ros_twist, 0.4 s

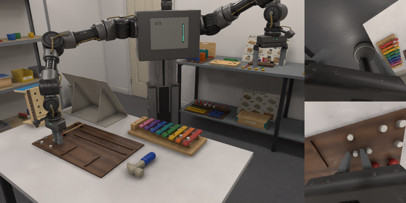R 370 -621 24, 0 0 -100, -69 -72 0, 27. L 536 353 401, 0 0 -100, 0 -100 0, 110. Base. Camera 1507 -284 643, -93 12 -36, 14 99 -3

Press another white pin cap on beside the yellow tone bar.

right_twist: {linear: {x: -0.002, y: -0.001, z: -0.001}, angular: {x: 0.00, y: 0.00, z: 0.00}}
right_gripper: {position: 0.000}
left_twist: {linear: {x: 0.000, y: 0.000, z: 0.000}, angular: {x: 0.00, y: 0.00, z: 0.00}}
left_gripper: {position: 0.110}
cmd_vel: {linear: {x: 0.000, y: 0.000}, angular: {z: 0.000}}
